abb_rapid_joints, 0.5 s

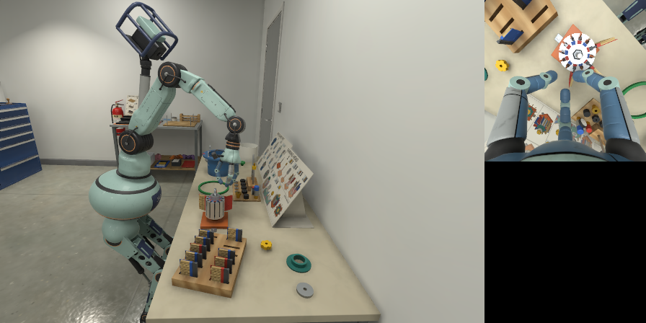R joints 19 20 100 -12 57 -111, 410 -206 192, -15 -18 -97, -16 97 -16, 29, tips 0 -23 147, 19 11 147, -20 11 147. Torso joints 247. Base. Camera 407 -1137 612, 7 94 -33, 100 -6 5
MoveAbsJ [19.4,19.7,100.1,-11.8,56.6,-111.1], vmax, fine, tool0;
g_MoveTo 29.4;
Set_thumb [0.0,-22.9,146.8];
Set_index [19.3,11.0,146.6];
Set_middle [-19.9,11.5,146.7];
Set_torso [247.1];
Set_base [0.0,0.0,0.0];

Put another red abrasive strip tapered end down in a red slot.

MoveAbsJ [31.6,18.0,103.8,-5.0,47.9,-70.2], vmax, fine, tool0;
g_MoveTo 29.8;
Set_thumb [0.0,-22.8,147.0];
Set_index [19.5,11.1,146.5];
Set_middle [-19.6,10.9,146.5];
Set_base [0.0,0.1,0.0];
